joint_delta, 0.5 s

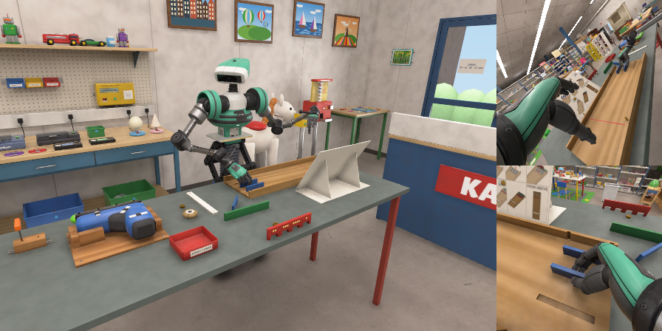R joints 8 49 -15 99 66 -44 22, 503 -252 39, 4 53 -84, 100 -4 2, 9, tips 15 33 124, 24 57 126, 6 56 126, -10 42 56, -22 42 51. L joints -2 39 38 106 106 -87 -55, 397 363 241, 32 -47 -82, -47 67 -57, 96, tips 15 12 123, 21 -106 124, 4 -106 125, -13 -107 122, -28 -104 102. Torso joints 339. Base. Camera 1751 -1271 697, -73 60 -33, 63 78 2

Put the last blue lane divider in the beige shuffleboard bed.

R500500500500500500500523t500491500i500513500m500513500r500498508l501498506 Lt500500500 B500500500
